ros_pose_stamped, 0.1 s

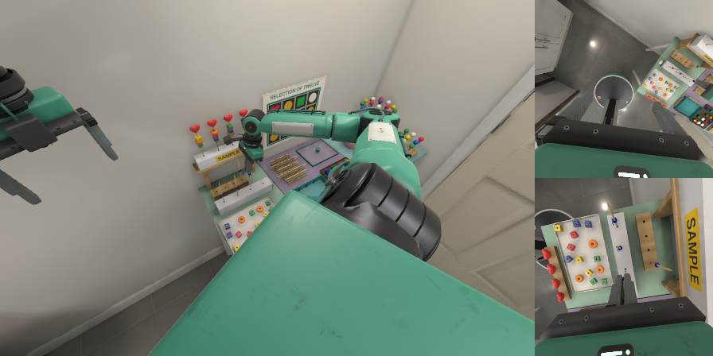R 503 -475 182, 8 20 -98, 93 -37 0, 3. L 498 -58 526, 0 0 -100, 0 -100 0, 110. Camera 102 -66 775, 39 -53 -75, -80 -59 0
right_pose: {position: {x: 0.5026, y: -0.4750, z: 0.1817}, orientation: {x: -0.823, y: -0.558, z: -0.088, w: 0.061}}
right_gripper: {position: 0.0029}
left_pose: {position: {x: 0.4979, y: -0.0577, z: 0.5263}, orientation: {x: -1.000, y: 0.000, z: 0.001, w: 0.001}}
left_gripper: {position: 0.1100}

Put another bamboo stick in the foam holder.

right_pose: {position: {x: 0.5019, y: -0.4735, z: 0.1684}, orientation: {x: -0.823, y: -0.558, z: -0.087, w: 0.058}}
right_gripper: {position: 0.0000}
left_pose: {position: {x: 0.4980, y: -0.0580, z: 0.5263}, orientation: {x: -1.000, y: 0.000, z: 0.001, w: 0.001}}
